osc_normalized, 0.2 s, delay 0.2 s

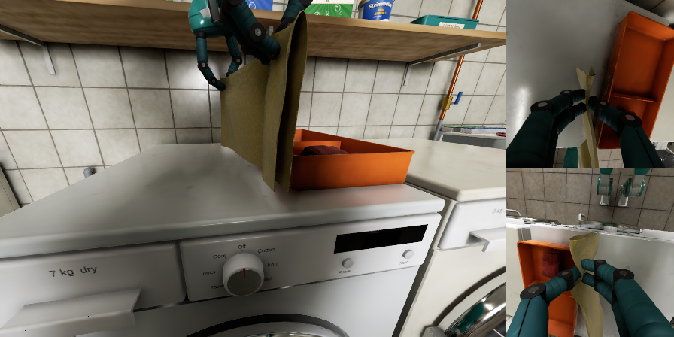R 402 -66 189, 2 -17 -98, -14 97 -17, 0, tips 0 -18 143, 12 -5 144, -12 -6 144. L 628 -28 190, 17 -18 -97, 12 -97 20, 0, tips 0 4 146, 12 -12 146, -12 -11 147. Base. Head -10 18. Camera 190 -16 120, 94 -16 -31, -17 -99 0

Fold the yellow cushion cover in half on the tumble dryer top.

[-0.009, -0.001, -0.007, -0.015, -0.009, -0.067, 1.00, 0.000, 0.000, 0.000, 0.000, 0.000, 0.000, 0.000, 0.000, 0.000, 0.012, -0.059, -0.006, 0.002, -0.016, -0.054, 1.00, 0.000, 0.000, 0.000, 0.000, 0.000, 0.000, 0.000, 0.000, 0.000, 0.000, 0.000, 0.000, 0.000, 0.000]
